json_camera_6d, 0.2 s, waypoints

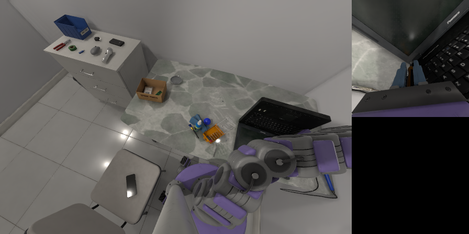R 745 146 749, 9 24 97, -53 -81 25, 19. Base. Camera 795, 0 -45 -89
{"arm": {"position": [0.745, 0.146, 0.749], "rotation": [-0.843, 0.535, -0.058, -0.531, -0.808, 0.254], "gripper": 0.019}, "base": [0.000, 0.000, 0.000]}

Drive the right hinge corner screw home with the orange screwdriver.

{"arm": {"position": [0.747, 0.148, 0.751], "rotation": [-0.743, 0.659, -0.118, -0.665, -0.706, 0.242], "gripper": 0.000}, "base": [0.000, 0.000, 0.000]}
